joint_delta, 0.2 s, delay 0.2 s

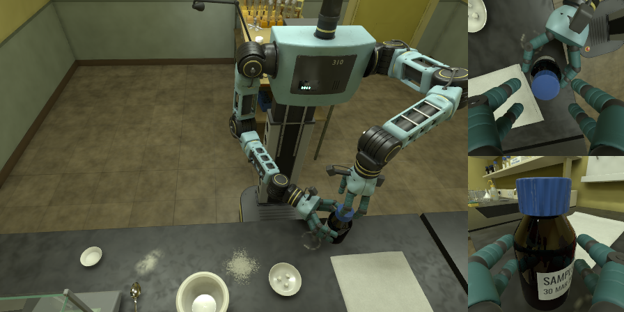R joints -5 5 -18 96 83 -30 9, 512 5 59, 67 74 -9, 74 -67 0, 76, tips 19 -46 131, 19 46 131, -19 47 131, -19 -46 131. L joints 103 10 -104 74 -75 82 -136, 510 3 179, 0 0 -100, -95 30 0, 61, tips 19 39 131, 19 -39 131, -19 -39 131, -19 39 131. Torso joints 792. Camera 943 -362 826, -70 6 -72, 7 100 2

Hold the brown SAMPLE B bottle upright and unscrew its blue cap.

R497499502499510499485501t500500500m500500500 L466500492496474478375499t500500500i500501500m500501500r500500500
